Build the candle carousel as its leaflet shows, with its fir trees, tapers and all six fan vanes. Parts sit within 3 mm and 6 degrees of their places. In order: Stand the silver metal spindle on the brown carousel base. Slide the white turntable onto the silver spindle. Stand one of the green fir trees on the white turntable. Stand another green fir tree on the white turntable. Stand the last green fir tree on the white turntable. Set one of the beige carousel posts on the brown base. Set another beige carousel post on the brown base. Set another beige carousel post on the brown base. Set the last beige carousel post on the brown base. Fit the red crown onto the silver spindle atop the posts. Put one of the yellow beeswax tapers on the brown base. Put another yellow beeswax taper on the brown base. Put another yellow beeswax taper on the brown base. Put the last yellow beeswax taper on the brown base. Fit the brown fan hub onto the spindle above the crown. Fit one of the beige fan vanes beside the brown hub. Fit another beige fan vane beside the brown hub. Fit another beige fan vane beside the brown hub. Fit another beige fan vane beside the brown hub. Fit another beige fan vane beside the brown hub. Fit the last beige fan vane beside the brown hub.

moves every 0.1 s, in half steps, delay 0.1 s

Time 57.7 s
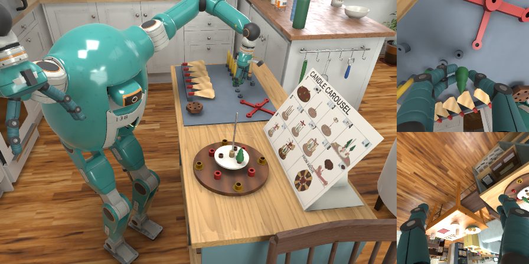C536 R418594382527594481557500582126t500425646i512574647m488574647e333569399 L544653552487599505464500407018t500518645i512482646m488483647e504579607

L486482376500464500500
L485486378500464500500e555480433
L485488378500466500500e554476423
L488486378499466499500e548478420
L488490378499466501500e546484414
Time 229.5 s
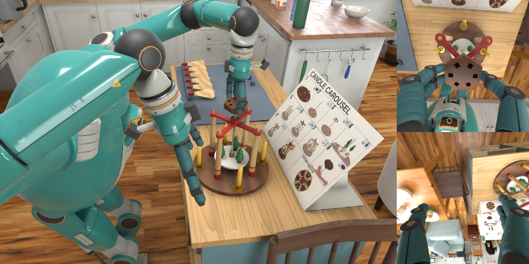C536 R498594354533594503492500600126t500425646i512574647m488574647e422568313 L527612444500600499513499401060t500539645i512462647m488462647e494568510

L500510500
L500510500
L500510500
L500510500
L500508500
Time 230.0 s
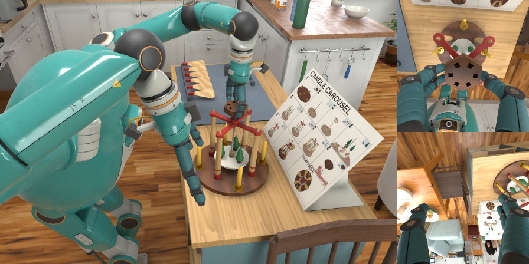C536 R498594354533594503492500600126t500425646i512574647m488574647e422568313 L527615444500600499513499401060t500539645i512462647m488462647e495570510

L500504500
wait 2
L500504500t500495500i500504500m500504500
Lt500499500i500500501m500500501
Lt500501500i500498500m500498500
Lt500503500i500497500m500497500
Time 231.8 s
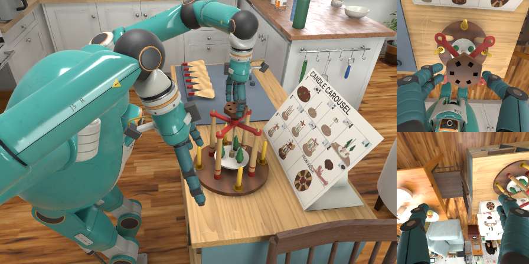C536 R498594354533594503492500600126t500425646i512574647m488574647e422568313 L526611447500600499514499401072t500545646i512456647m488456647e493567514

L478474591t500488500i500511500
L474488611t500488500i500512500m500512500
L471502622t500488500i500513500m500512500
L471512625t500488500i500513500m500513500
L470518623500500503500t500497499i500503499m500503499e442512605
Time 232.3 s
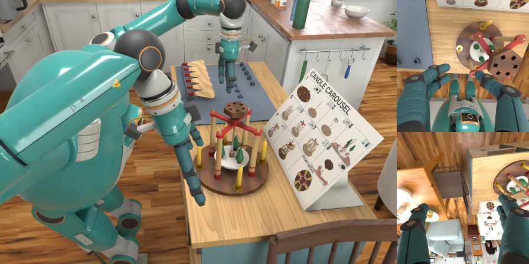C536 R498594354533594503492500600126t500425646i512574647m488574647e422568313 L520608474500600498513498401037t500527646i512473647m488473647e484567541

L470524623t500493498i500505498m500506498
L470528623t500498500i500502500m500502500
L470528623t500495499i500505499m500504499
L471528622t500494498i500506499m500505499
L470530621503500503500t500500501i500500501m500500501
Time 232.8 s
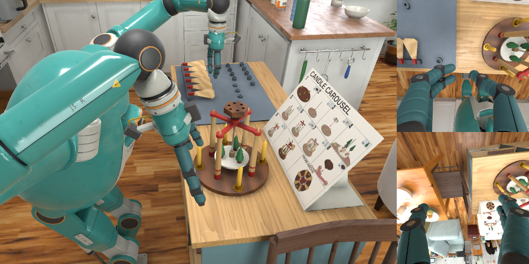C536 R498594354533594503492500600126t500425646i512574647m488574647e422568313 L512615507499600498514498401023t500520644i512480646m488480646e464573567

L470532621t500499500i500501500m500501500e410512556
L471530622t500503502i500499501m500499501e406510549
L471530622e408508539
L471530622
L471532622500500503500t500501500
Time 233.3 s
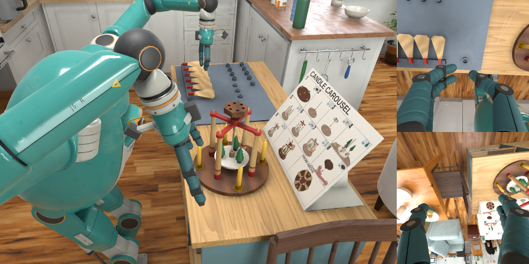C536 R498594354534594503492500600126t500425646i512574647m488574647e422568313 L503624541498600499514499401023t500520646i512480647m488480647e439576579

L471532622
L471532622
L470532621
L468532622
L471532622
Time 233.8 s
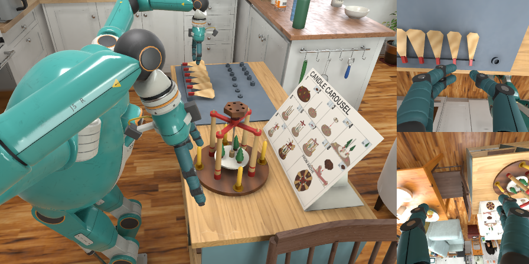C536 R498594354533594503492500600126t500425646i512574647m488574647e422568313 L495633574497600498514499401024t500521646i512480647m488480647e422576581

L471532622
L470534621501500501500
L470534621
L473536621
L471538619
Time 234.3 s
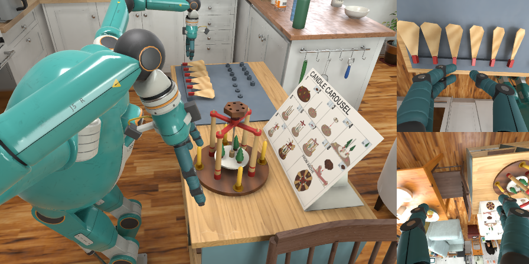C536 R498594354533594503492500600126t500425646i512574647m488574647e422568313 L487642607496600498514499401024t500521646i512480647m488480647e420577582

L473544615
L473550609501500501500
L480552590
L486548567e551532499
L493536539
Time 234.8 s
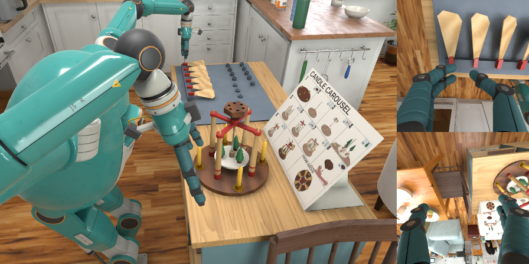C536 R498594354533594503492500600126t500425646i512574647m488574647e422568313 L479654635495600498514499401024t500521646i512480647m488480647e433586583

L498520518
L498512507503500500500
L501504501
hold
hold
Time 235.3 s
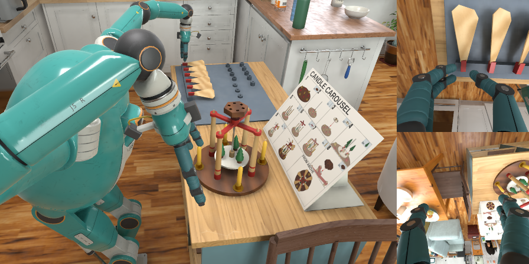C536 R498594354533594503492500600126t500425646i512574647m488574647e422568313 L479658639495600499514500401024t500521646i512480647m488480647e435587583

hold
L501504499
L501510499
L501518499
L500522500
L500524500
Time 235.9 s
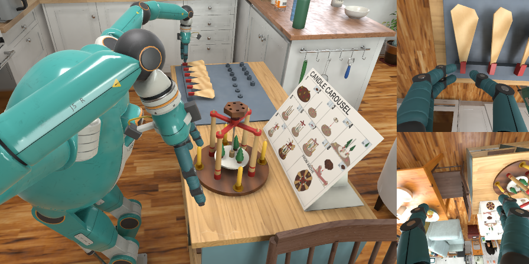C536 R498594354533594503492500600126t500425646i512574647m488574647e422568313 L479661639495600499514500401024t500521646i512480647m488480647e436588583

L501522499
L501518499
L500512500
hold
hold
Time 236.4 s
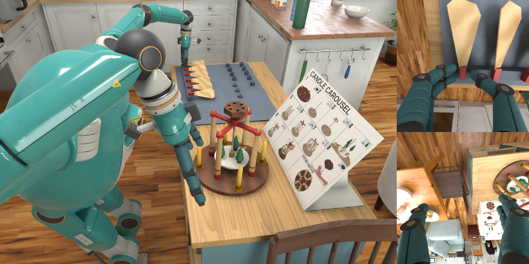C536 R498594354533594503492500600126t500425646i512574647m488574647e422568313 L479666639495600499514500401024t500521646i512480647m488480647e436590583

Lt500496500i500504500m500504500
Lt500495500i500505500m500505500
Lt500495500i500505500m500505500
Lt500495500i500505500m500505500
Lt500495500i500505500m500505500
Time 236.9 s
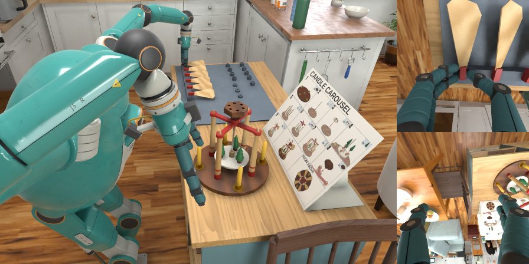C536 R498594354533594503492500600126t500425646i512574647m488574647e422568313 L479666639495600499514500401012t500515646i512486647m488486647e436590583

Lt500495500i500506500m500505500
Lt500500499i500500499m500503500
Lt500496498i500504498m500503499
Lt500492496i500506497m500505497
Lt500492497
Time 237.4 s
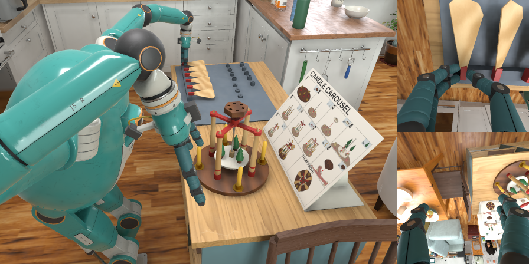C536 R498594354533594503492500600126t500425646i512574647m488574647e422568313 L479666639495600499514500401009t500514645i512487647m488488647e436590583

hold
hold
L500496500
L500488500
L501474499
L502464496
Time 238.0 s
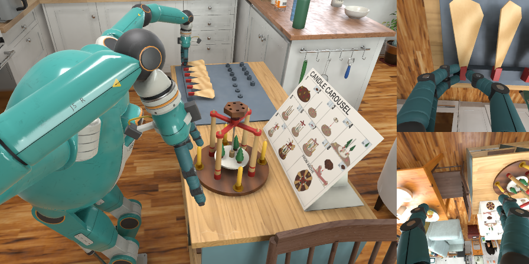C536 R498594354533594503492500600126t500425646i512574647m488574647e422568313 L479664639495600499514500401009t500513645i512487647m488488646e436589583

L503452486500498500500
L507444472500496500500
L516442447499494499500
L521442423499492499500
L526446405500490500500
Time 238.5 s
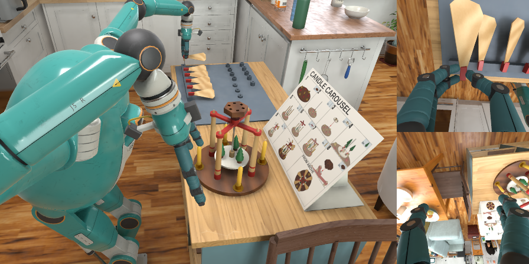C536 R498594354533594503492500600126t500425646i512574647m488574647e422568313 L483649628496600499518500402009t500513645i512487647m488488646e427581582

L530452394500490500500
L531458387497490500500
L533462385497490500500
L533464385500492500500
L534466384500492500500
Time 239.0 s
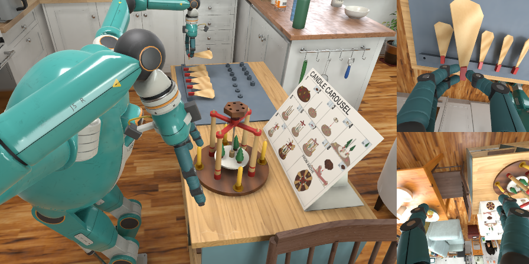C536 R498594354533594503492500600126t500425646i512574647m488574647e422568313 L490638601497600500526500403009t500513645i512487647m488488646e420577582

L533466382497490500500
L533468385497490500500
L533468385497490500500
L533468382499492499500
L533468382500492500500e557496491
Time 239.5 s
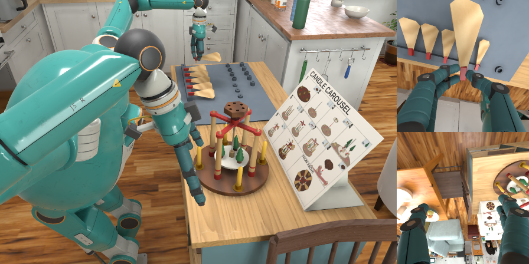C536 R498594354533594503492500600126t500425646i512574647m488574647e422568313 L500628566498600499535500406009t500513645i512487647m488488646e429577581

L533468385500490500500
L533466385499490499500
L531470384497492500500
L533470385499492501500
L534468384500490500500e588484457
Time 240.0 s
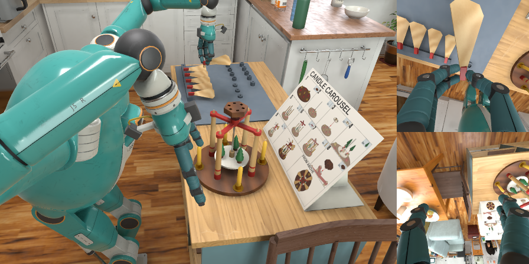C536 R498594354533594503492500600126t500425646i512574647m488574647e422568313 L509619534498600499542500409009t500513645i512487647m488488646e449575575

L533468382500490500500e586478448
L531468384499492499500
L533470385499492499500
L533470385500490500500
L533470385501490499500
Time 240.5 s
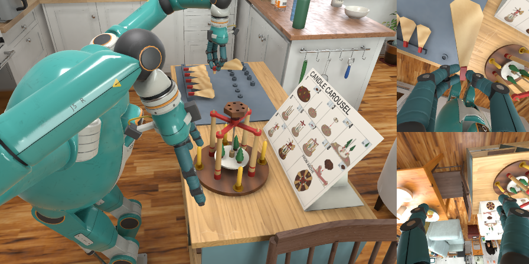C536 R498594354533594503492500600126t500425646i512574647m488574647e422568313 L518611503499600499550500413009t500513645i512487647m488488646e472570558

L533472382500492497500e563474412
L533472382499492499500e558474403
L533472382499492499500e551478399
L534478384500490500500e542480393
L533480385500490497500
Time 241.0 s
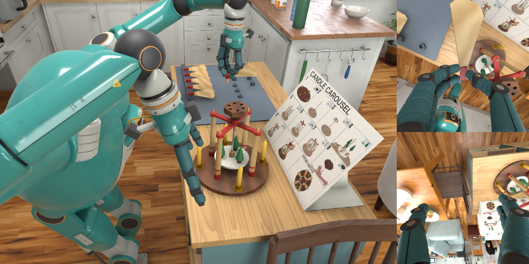C536 R498594354533594503492500600126t500425646i512574647m488574647e422568313 L526604474499600499556500417009t500513645i512487647m488488646e487563531

L530490394500490497500
L525500409500490497500
L518510434
L513512458499496499500
L506512480
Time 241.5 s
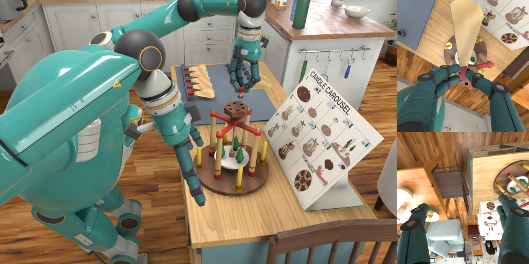C536 R498594354533594503492500600126t500425646i512574647m488574647e422568313 L533603449500600500563500422009t500513645i512487647m488488646e492563509

L500510494
hold
hold
hold
hold
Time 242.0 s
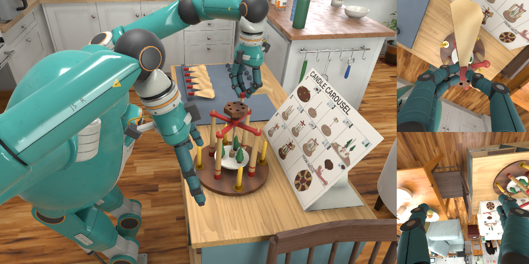C536 R498594354533594503492500600126t500425646i512574647m488574647e422568313 L533605448500600499563499422009t500513645i512487647m488488646e493564509

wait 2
L500502500
L501506501500500497500
L500508503
L499510501
L499510501
L500510500499502499500
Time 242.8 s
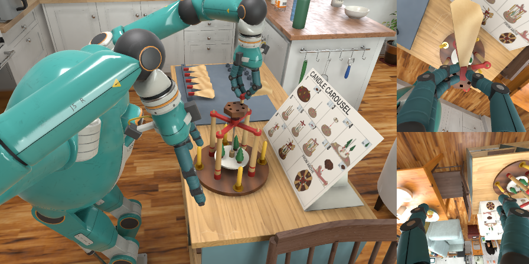C536 R498594354533594503492500600126t500425646i512574647m488574647e422568313 L533607449502600500563499422009t500513645i512487647m488488646e493564510

L500510500
L500510500500500500500
L500510500
L501510499501498501500
L501510499
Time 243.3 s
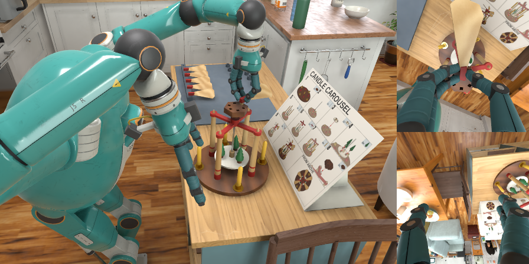C536 R498594354533594503492500600126t500425646i512574647m488574647e422568313 L533610449502600500563499423009t500513645i512487647m488488646e493566511

L500508497503498500500
L499506499503498500500
hold
L500502500
hold
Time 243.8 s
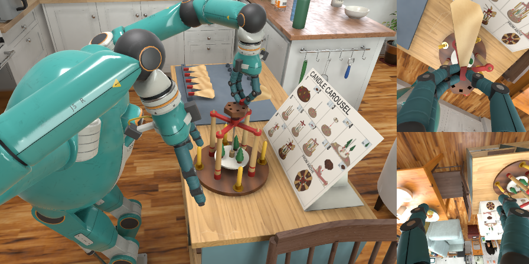C536 R498594354533594503492500600126t500425646i512574647m488574647e422568313 L533611448502600501564500423009t500513645i512487647m488488646e494566510

hold
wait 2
L500502500
L500504500
L500506500
hold
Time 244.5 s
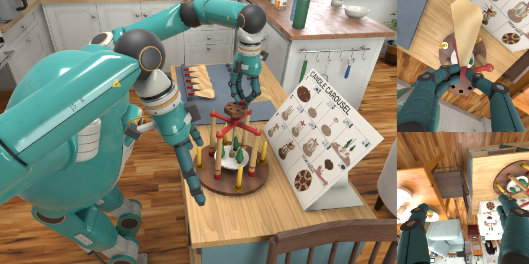C536 R498594354533594503492500600126t500425646i512574647m488574647e422568313 L533611448502600501564500423009t500513645i512487647m488488646e494566510

L500500500
hold
hold
hold
hold
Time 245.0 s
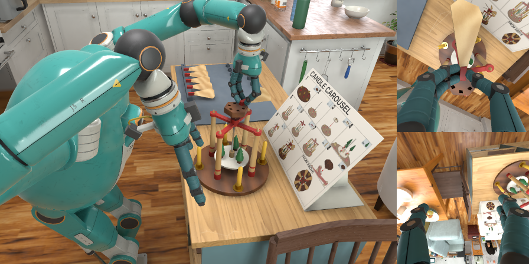C536 R498594354533594503492500600126t500425646i512574647m488574647e422568313 L533611448502600501564500423009t500513645i512487647m488488646e494566510

hold
Lt500495498m500504499
Lt500498499i500503499m500502499
Lt500501500i500499500m500499500
Lt500502500i500498500m500498500
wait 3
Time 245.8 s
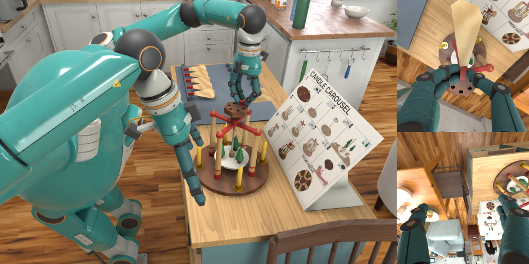C536 R498594354533594503492500600126t500425646i512574647m488574647e422568313 L533611448502600501564500423013t500516645i512485647m488486646e494566510

hold
Lm500499500
hold
Lt500501500
L500496500
L500490500
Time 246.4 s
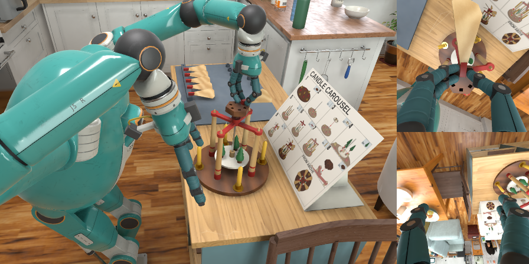C536 R498594354533594503492500600126t500425646i512574647m488574647e422568313 L533611448502600501564500423014t500516645i512485647m488485646e494566510

L498482507500496500500
L495472518500488500500
L489468541500478500500t500505500i500495500m500495500
L479472569500466500500
L474484592501456501500
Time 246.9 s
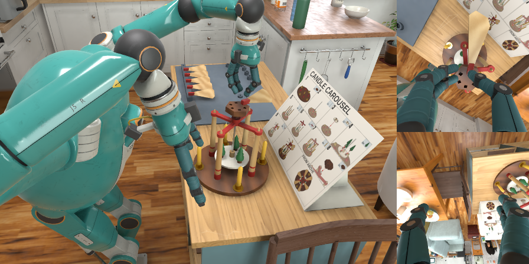C536 R498594354533594503492500600126t500425646i512574647m488574647e422568313 L530604459502600501578499438022t500521645i512481647m488481646e491563518

L467502609501450501500t500501500
L464518617501448501500
L464526620501450501500
L466530619501452501500e441510604
L466532619501452501500e435512595
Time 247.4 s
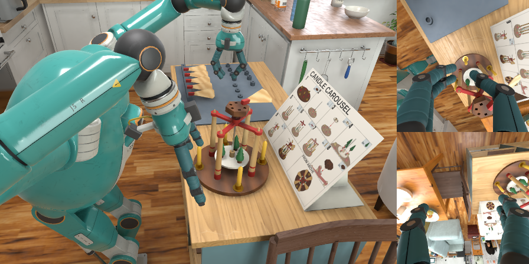C536 R498594354533594503492500600126t500425646i512574647m488574647e422568313 L520610491501600502598500480024t500521645i512480647m488480646e479564547

L466534619501452501500e430516589
L466534619501454501500e426520582
L466534619501454501500e422518572
L466536616501454501500
L466538616501454501500
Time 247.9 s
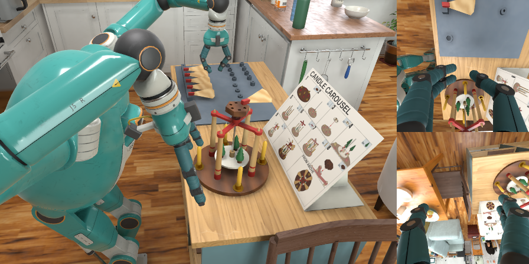C536 R498594354533594503492500600126t500425646i512574647m488574647e422568313 L512618521499600502598500520024t500521645i512480647m488480646e458569569

L467536618501454501500
L467536618501454501500
L467536618501454501500
L467536618501454501500
L467536618500452500500
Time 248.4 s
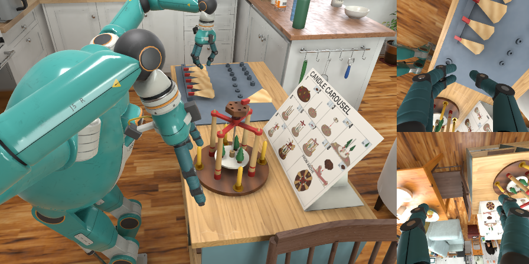C536 R498594354533594503492500600126t500425646i512574647m488574647e422568313 L503628553497600502580501560024t500521645i512480647m488480646e435575579

L464538617500452500500
L464538617501454501500
L467536618501454501500
L467538618501452501500
L467540618501452501500
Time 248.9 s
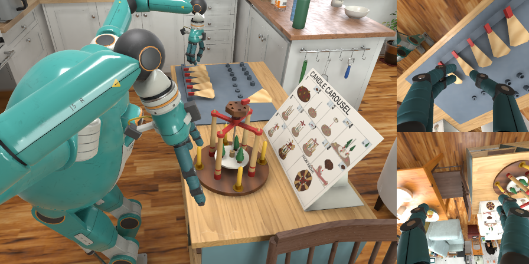C536 R498594354533594503492500600126t500425646i512574647m488574647e422568313 L492640588496600499542502591024t500521645i512480647m488480646e421577582

L466540616501452499500
L467544615501450499500
L469548611501450501500
L472552597501452501500
L477550578501460499500
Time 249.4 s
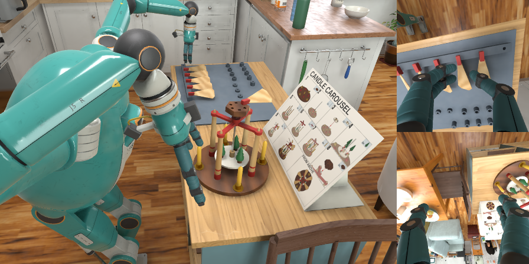C536 R498594354533594503492500600126t500425646i512574647m488574647e422568313 L484653617496600497497503600024t500521645i512480647m488480646e422579582

L485542555501470499500
L492528529503482500500
L497516511
L498506504500498500500
L500502500
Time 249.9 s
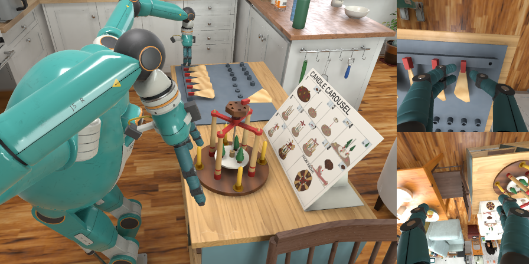C536 R498594354533594503492500600126t500425646i512574647m488574647e422568313 L482658623496600497486502599024t500521645i512480647m488480646e425581583

hold
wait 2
L500504500
L500510500
L500518500
L501522499500502500500
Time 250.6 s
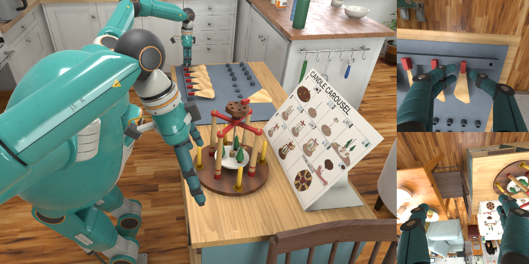C536 R498594354533594503492500600126t500425646i512574647m488574647e422568313 L482660623496600497486502599024t500521645i512480647m488480646e426581583

L500524497
L499524499
L500520500
L501512501
hold
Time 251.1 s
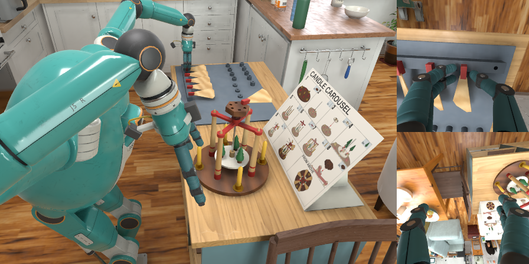C536 R498594354533594503492500600126t500425646i512574647m488574647e422568313 L482666623496600497487502599024t500521645i512480647m488480646e428583583

hold
Lt500496500i500505500m500503500
Lt500495500m500504500
Lt500495500i500505500m500504500
Lt500495500i500506500m500504500
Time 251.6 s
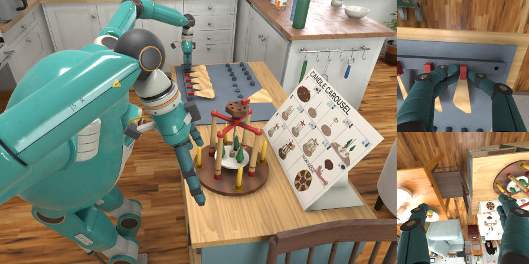C536 R498594354533594503492500600126t500425646i512574647m488574647e422568313 L482666623496600497487502599014t500516645i512485647m488484646e428583583

Lt500495500i500505500m500504500
Lt500495500i500506500m500504500
Lt500501500i500501499m500504500
Lt500499499i500502499m500501500
Lt500495498i500504498m500502499
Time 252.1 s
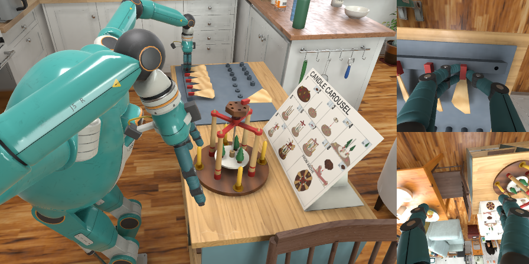C536 R498594354533594503492500600126t500425646i512574647m488574647e422568313 L482666623496600497487502599010t500515646i512488647m488488647e427583583

Lt500491497i500506498m500503499
Lm500503498
Li500507498
Lm500504499
Lm500504499
